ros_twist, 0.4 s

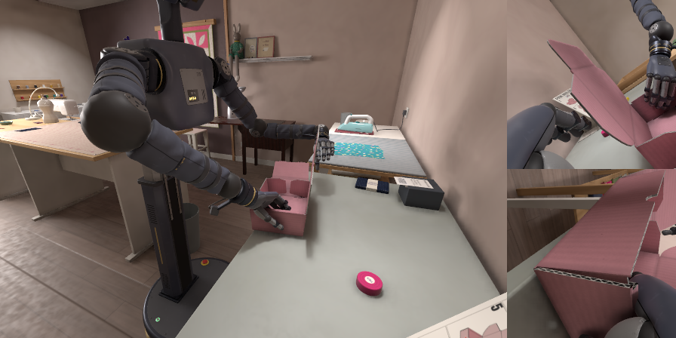R 478 -125 893, 72 -3 -69, -7 99 -12, 4, tips 16 43 122, 22 62 124, 5 62 124, -13 61 120, -28 62 109. L 534 218 986, 13 -63 -77, -16 75 -64, 96, tips 15 12 123, 21 -105 124, 4 -106 126, -13 -107 121, -28 -105 102. Base. Camera 637 -700 1316, -37 85 -37, 92 39 -1

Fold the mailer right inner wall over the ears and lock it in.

right_twist: {linear: {x: -0.001, y: 0.000, z: -0.041}, angular: {x: 0.00, y: 0.00, z: 0.00}}
right_gripper: {position: 0.000}
right_thumb: {thumb_x: 0.000, thumb_y: 0.002, thumb_z: -0.001}
right_index: {index_x: 0.000, index_y: 0.003, index_z: 0.002}
right_middle: {middle_x: 0.000, middle_y: 0.004, middle_z: 0.003}
right_ring: {ring_x: 0.001, ring_y: 0.000, ring_z: 0.002}
right_little: {little_x: 0.000, little_y: 0.000, little_z: 0.000}
left_twist: {linear: {x: 0.000, y: 0.000, z: 0.000}, angular: {x: 0.00, y: 0.00, z: 0.00}}
left_gripper: {position: 0.096}
left_thumb: {thumb_x: 0.000, thumb_y: 0.000, thumb_z: 0.000}
left_index: {index_x: 0.000, index_y: 0.000, index_z: 0.000}
left_middle: {middle_x: 0.000, middle_y: 0.000, middle_z: 0.000}
left_ring: {ring_x: 0.000, ring_y: 0.000, ring_z: 0.000}
left_little: {little_x: 0.000, little_y: 0.000, little_z: 0.000}
cmd_vel: {linear: {x: 0.000, y: 0.000}, angular: {z: 0.000}}
